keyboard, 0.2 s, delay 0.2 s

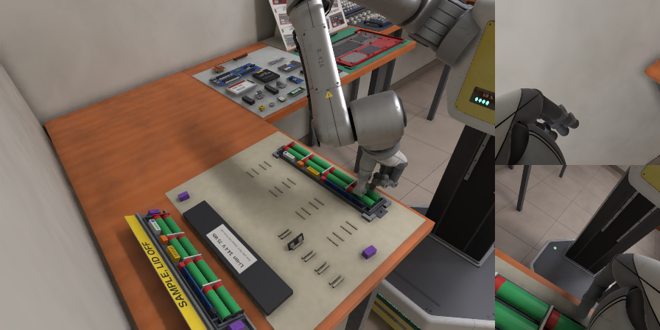R 220 511 475, -21 97 -11, 80 24 55, 10, tips 17 32 122, 18 70 124, 7 47 80, -11 43 71. L 340 224 59, 0 100 0, 79 0 61, 104, tips 9 10 133, 25 -112 135, 6 -113 135, -11 -113 131. Base. Camera 530, -6 65 75, 100 10 0

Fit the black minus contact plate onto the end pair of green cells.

R> a7 r17 s5 q4 l1 x6 thumb 1 3 0 index 1 -2 0
